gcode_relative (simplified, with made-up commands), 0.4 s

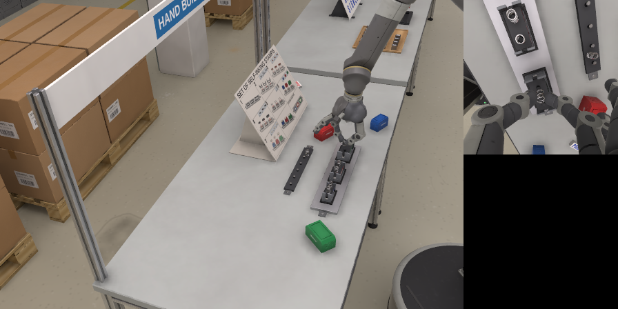R 449 -307 959, 4 -8 -100, 52 -85 9, 9, tips 0 -17 176, 30 105 171, 0 15 178, -30 105 171. Base. Camera 1157 1015 2028, -17 -78 -60, -96 27 -7

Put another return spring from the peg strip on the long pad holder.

G91 G1 X-2.0 Y0.3 Z-16.4 A0.8 B0.5 C0.1 S0.0
